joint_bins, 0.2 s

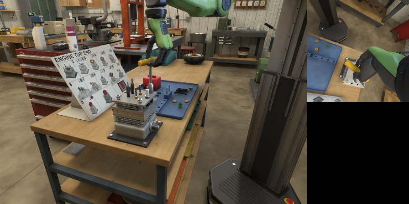R joints 51 -3 53 -104 -108, 631 -170 1096, 21 -53 -82, -29 77 -57, 16, tips 16 33 124, 21 63 125, 4 63 125, -12 60 122. Torso joints 924. Base. Camera 995 399 1240, -50 -76 -42, -84 55 -1

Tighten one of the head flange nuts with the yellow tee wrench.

128 128 128 128 128 3 128 128 128 128 128 128 128 128 128 128 128 128 128 128 128 128
